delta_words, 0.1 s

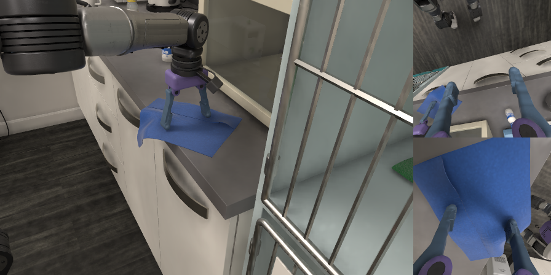R -29 407 666, 0 100 1, -84 1 -54, 96. L -369 246 826, 0 100 0, -50 0 87, 100. Camera 1322, 3 57 82, 100 -5 0

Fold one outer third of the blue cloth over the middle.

R right 1 down 3 cw 16 close 1 L right 0
